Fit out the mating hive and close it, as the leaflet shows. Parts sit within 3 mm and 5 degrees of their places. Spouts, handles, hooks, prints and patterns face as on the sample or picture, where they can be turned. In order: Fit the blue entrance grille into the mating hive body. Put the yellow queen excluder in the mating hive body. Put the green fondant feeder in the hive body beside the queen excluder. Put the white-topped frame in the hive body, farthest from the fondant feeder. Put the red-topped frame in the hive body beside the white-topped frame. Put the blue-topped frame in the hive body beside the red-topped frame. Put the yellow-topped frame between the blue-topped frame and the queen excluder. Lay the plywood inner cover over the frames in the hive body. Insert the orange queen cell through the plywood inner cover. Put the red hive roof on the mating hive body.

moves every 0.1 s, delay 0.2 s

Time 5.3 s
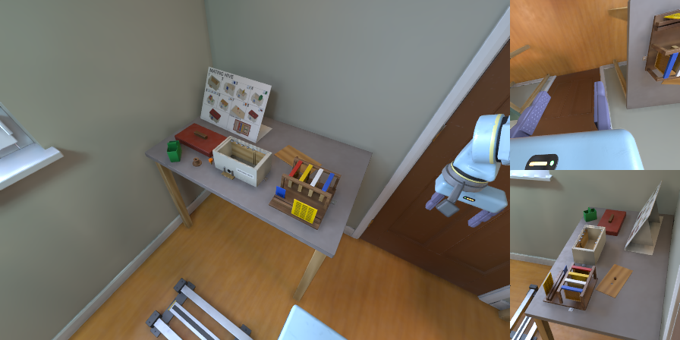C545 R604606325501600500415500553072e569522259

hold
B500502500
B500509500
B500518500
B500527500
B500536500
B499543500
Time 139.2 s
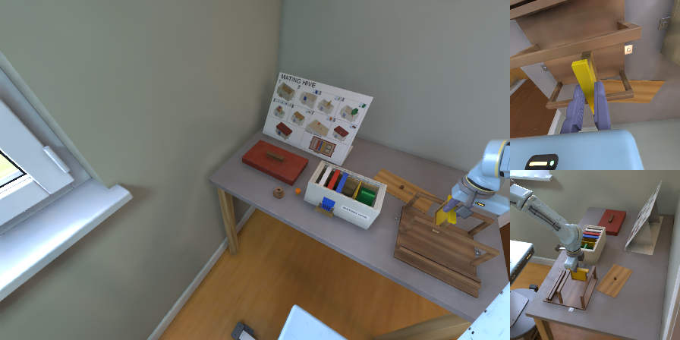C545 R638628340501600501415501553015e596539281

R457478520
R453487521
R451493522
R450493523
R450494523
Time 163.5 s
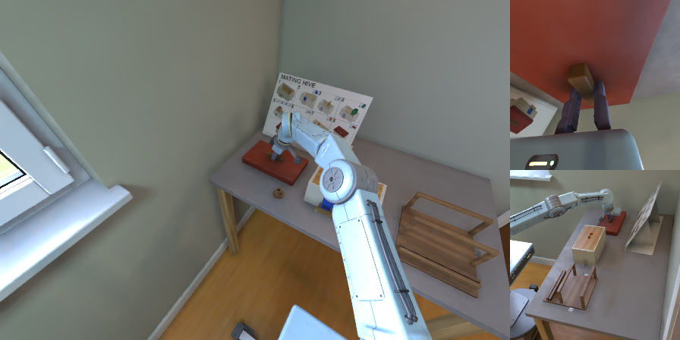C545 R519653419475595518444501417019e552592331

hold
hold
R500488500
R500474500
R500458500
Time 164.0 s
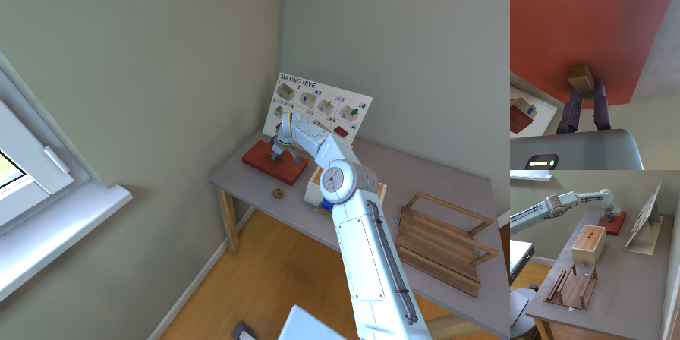C545 R519653419475595518444501417019e552592331

R502451498500499500500
R509448492
R516452485
R525464478e531455480
R530477473
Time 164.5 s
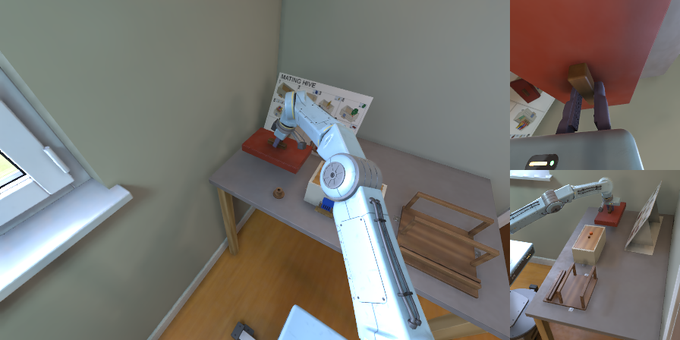C545 R520632417475595518445501416019e551583328

R535486469
R538491465500499500500
R540494463
R542494462
R541494463
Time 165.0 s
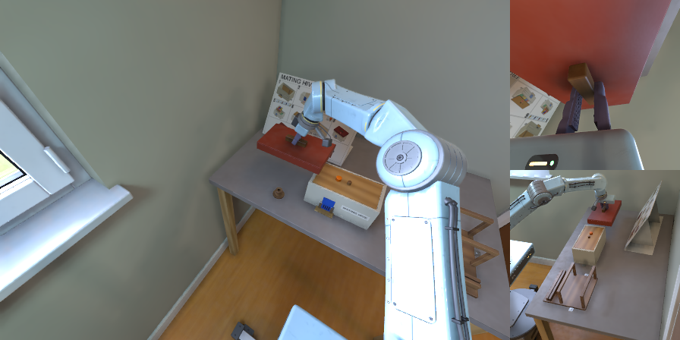C545 R537620402474595518445501416019e570560315

R541495463
R541495463
R541494464
R540496466500499500500
R536498468
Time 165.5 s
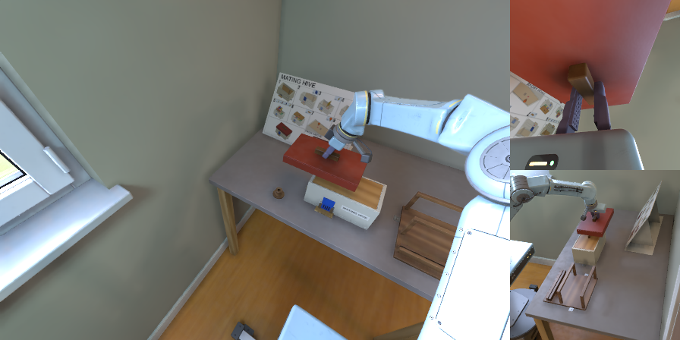C545 R559617382474595518446501416019e585545296

R526505476
R513512487
R504514496
R502509499
R501504500
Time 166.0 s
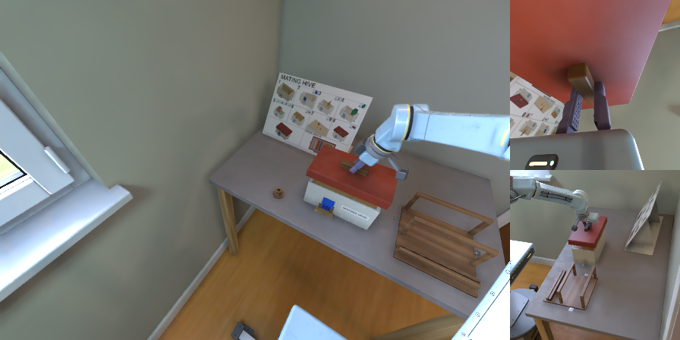C545 R575619368474595517447501415019e593539284

hold
hold
hold
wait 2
R499501500
R499504501
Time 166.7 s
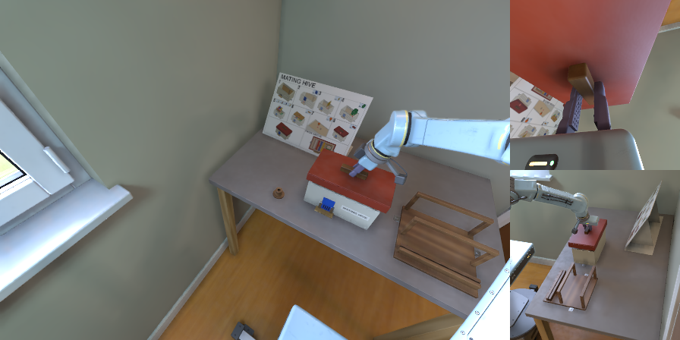C545 R576622368474595517447501415019e594540285

R500505501
R501505500
R500505499
R500505500
R500504500
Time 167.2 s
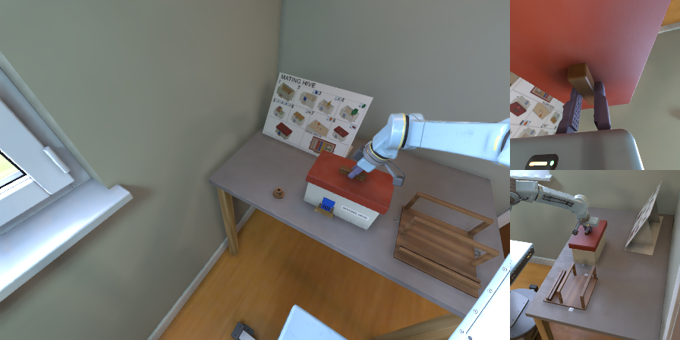C545 R576625368474595517447501415019e595541286

R500504500
R500505500
R500505500
R500504499
R500504499500500500514
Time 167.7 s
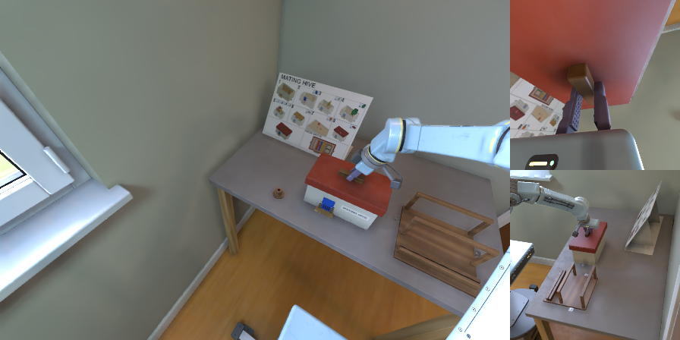C545 R576628368474595517447501415019e595542287

hold
hold
hold
hold
hold
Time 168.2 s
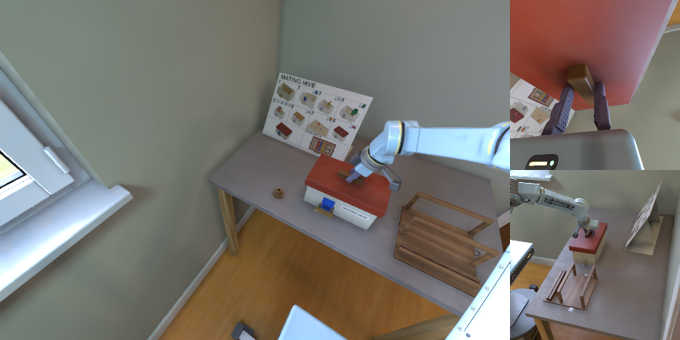C545 R576629368474595517447501415033e595543287

R500493499
R499484499
R497474497
R496467494
R490464484
R484468476500500500539
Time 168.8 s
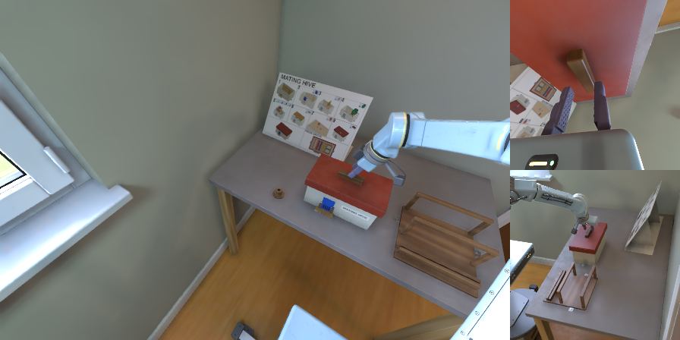C545 R575621367474595517447501415033e594540284

R483473474
R486479478
R490485484
R493490489
R496494494
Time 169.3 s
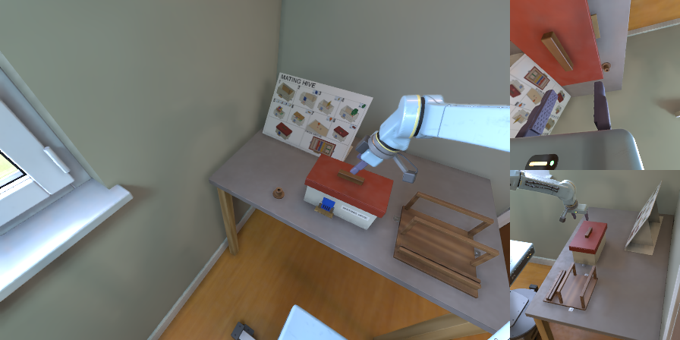C545 R568606355475595518447501416067e586530271

R498496496
hold
hold
hold
hold
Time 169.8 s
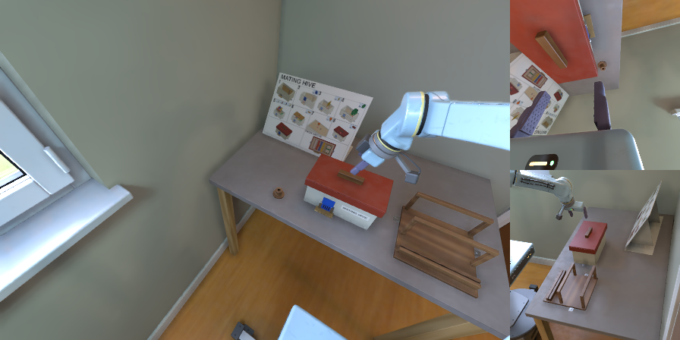C545 R566603353474595517447501416072e583527267

hold
hold
hold
hold
hold
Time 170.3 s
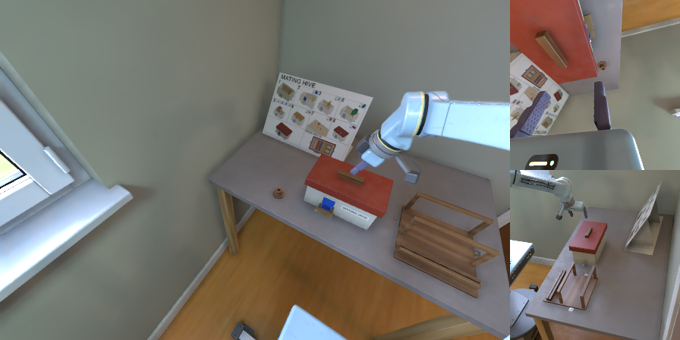C545 R566603353474595517447501415072e583527267

hold
hold
hold
hold
hold
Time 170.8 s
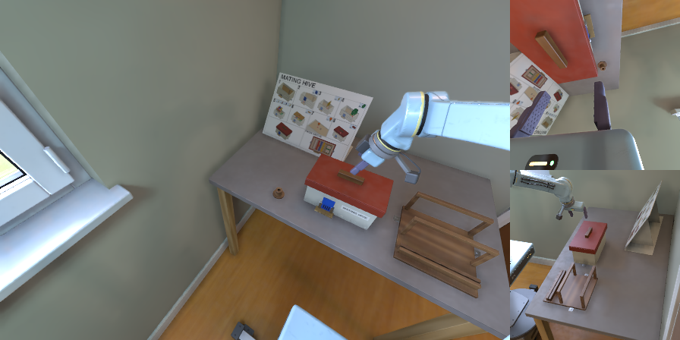C545 R566603353474595517447501415072e583527267

done
